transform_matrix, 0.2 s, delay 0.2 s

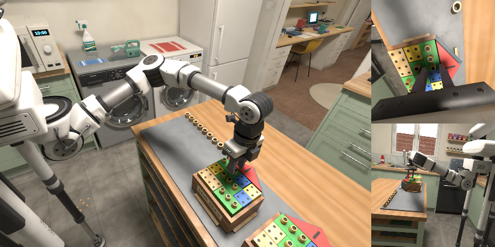R 668 -324 134, 1 0 -100, 100 -2 1, 31. Base. Camera 316 -536 606, 45 63 -63, 83 -55 4
matrix: 0.017 1.000 0.010 0.668 1.000 -0.017 -0.005 -0.324 -0.004 0.011 -1.000 0.134; gripper: 0.031
base: 0.000 0.000 0.000

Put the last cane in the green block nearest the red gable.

matrix: 0.017 1.000 0.010 0.658 1.000 -0.017 -0.004 -0.326 -0.004 0.010 -1.000 0.227
